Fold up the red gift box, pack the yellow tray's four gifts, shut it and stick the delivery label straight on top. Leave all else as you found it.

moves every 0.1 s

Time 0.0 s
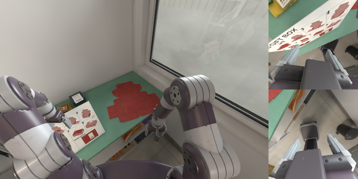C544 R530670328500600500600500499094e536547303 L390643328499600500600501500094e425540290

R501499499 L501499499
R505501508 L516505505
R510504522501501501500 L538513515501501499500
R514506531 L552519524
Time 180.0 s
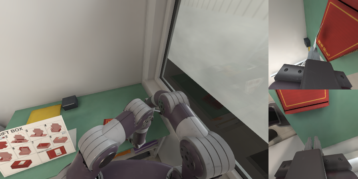C544 R522683358499600503492497600010e532572312 L469673348441545567505585447000e501579307

hold
hold
R500499499
hold
hold
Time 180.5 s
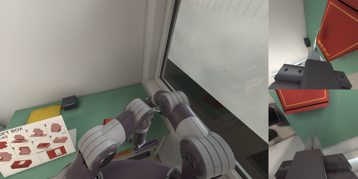C544 R522683359499600503492496600010e532572312 L469673348441545567505585447000e501579307

L499500499
hold
hold
hold
L499508500
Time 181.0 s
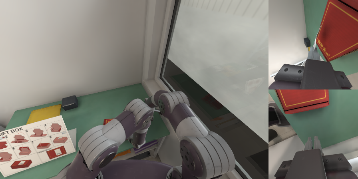C544 R522683359499600504492496600010e532572312 L469673348441545567505585447000e501579307

L499515501
L499515499
L499512496
L500511493
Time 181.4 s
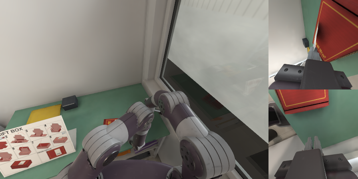C544 R522683358499600503492496600010e532572312 L468680348441545567504585447000e503586308

L500511492
L500512491
L500514491
L500514492
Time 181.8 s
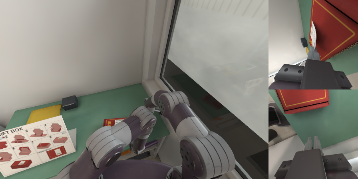C544 R522683359499600504492496600010e532572312 L469686345441545567504585447000e505591307

L500512494
L500511496
L500509497
L500503498499500499500
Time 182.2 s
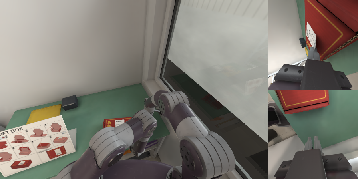C544 R522683358499600503492496600010e532572312 L469690343441545567505585447000e507597307

L500498498498500499514
L500497498
hold
L500499499
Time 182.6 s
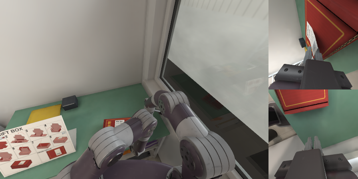C544 R522683359499600504492496600010e532572312 L469690343441546566505584446014e507595307

hold
hold
L504498494496500500500
L508496489492500499500
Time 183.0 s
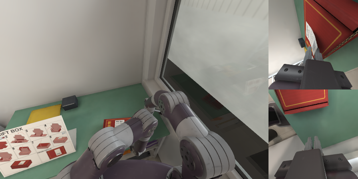C544 R522683358499600503492496600010e532572312 L470690342441548565505583444014e507594306

L509495485490500499500
R497499498 L506494486490501498500
R485501497 L486492492494505495500
R471502495 L464489497498510492503
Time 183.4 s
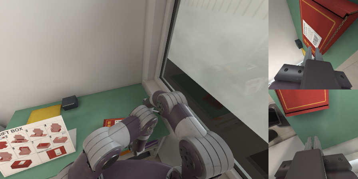C544 R518683358499600504492496600010e530573313 L467686338447558562505575434016e504586305

R462503495 L454489499500512489500
R459503494500500500503e480509496 L455490499501512489504e471493516
R456503495 L459492501501511490500
R452504495 L462494505501511489506
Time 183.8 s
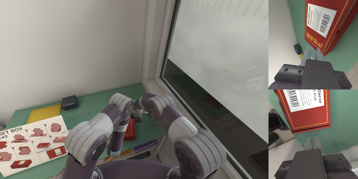C544 R503684356500600504492496600013e522575311 L452683338465564569505575433021e484581317

R449504496500500501496 L463495507502510489500
R448504496500500501495 L464495507503510490506
R448505495 L465493508503510491500
R451507495 L467493507503510492506
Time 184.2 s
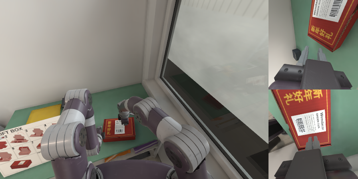C544 R481687355500600503492497600006e510581311 L436681341485566574507575435033e441579322

R462513496501500500500 L478494504503507495500
R475518497 L489496502502504498500
R489518499 Le492497488
R498514500
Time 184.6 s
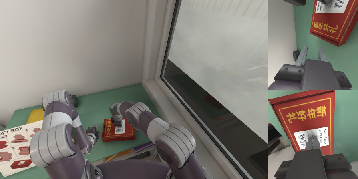C544 R469693354501600504492496600006e503590312 L430679343493564576506577436039e425577317

R501507499 L501499499500500500500
hold
R501503499
hold
hold
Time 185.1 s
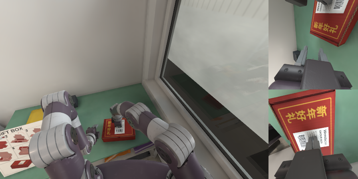C544 R469695354500600504492496600006e502591312 L430679343494564576506577436039e424577317

hold
L502499500
hold
hold
hold
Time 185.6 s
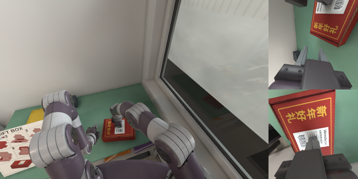C544 R469694354500600504492496600006e502591312 L430679343493564576506577436039e425577317

R501501499
R501498499
hold
R501498499500500500520
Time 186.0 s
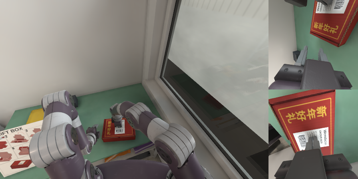C544 R469694354500600504492496600008e502590312 L430679343493564576506577436039e425577316

hold
hold
hold
R501500499500500501520
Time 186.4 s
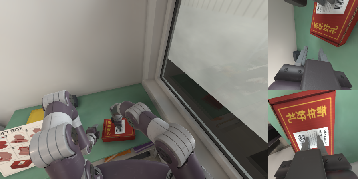C544 R469694354500600504492496600040e502590312 L430679343493564576506577436039e425577316

R501502499
R501503499
R501501499
R501499499
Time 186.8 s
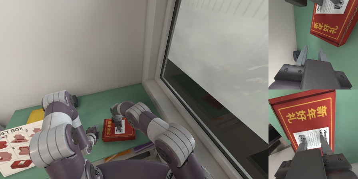C544 R469694354499600503492497600046e502591312 L430679343493564576506577436039e425577317

R501498499
R501498499501500500521
hold
R501499499
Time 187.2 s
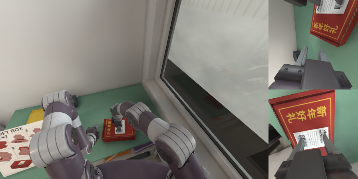C544 R469694354499600504492496600067e502590312 L430679343493564576506577436039e425577317

hold
R501500499500500500521
R501502499
R501504499
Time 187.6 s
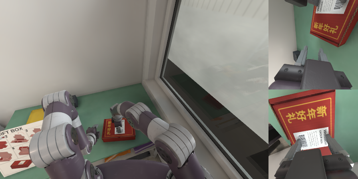C544 R469694354500600504492496600088e502590312 L430679343493564576506577436039e425577317

hold
hold
R501489499
R505476498
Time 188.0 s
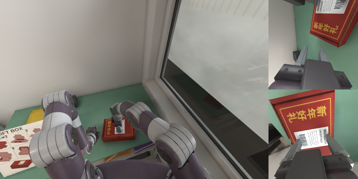C544 R469693354500600503492497600088e503590312 L430679343493564576506577436039e425577317

R519473496
R536479492500500500500
R547484490
R552487489499500500500
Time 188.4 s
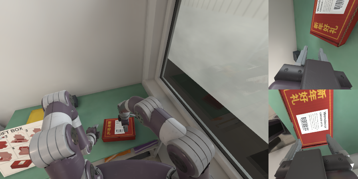C544 R484683351499600504492496600088e511577309 L430679343494564576506577436039e425577317

R554488488
R554488488
R554488488
R551489489500500498500e528485487 Le500500501
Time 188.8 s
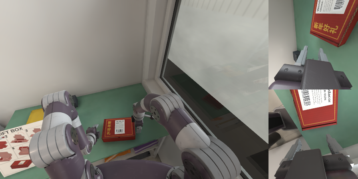C544 R504679347498600504492496600088e524568305 L430679343494564576506577436039e425577316

R533493492
hold
hold
R500500500
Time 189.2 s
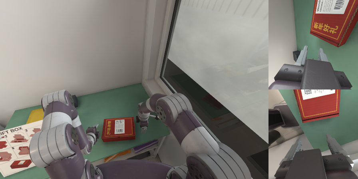C544 R512677345500600504492496600088e528565302 L430679343493564576506577436039e424576317

R501500499500500500500
hold
R501499499
hold
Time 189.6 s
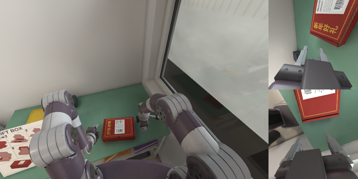C544 R512677345500600504492496600088e528565302 L430679343493564576506577436039e424576317

hold
hold
hold
hold
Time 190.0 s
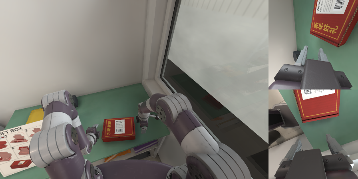C544 R512677345500600504492496600088e529565302 L430679343493564576506577436039e425576317

hold
hold
hold
hold
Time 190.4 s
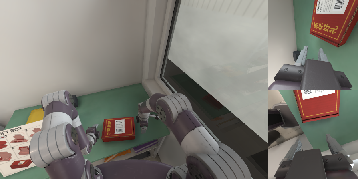C544 R512677345500600504492496600088e528565302 L430679343493564576506577436039e425576317

done
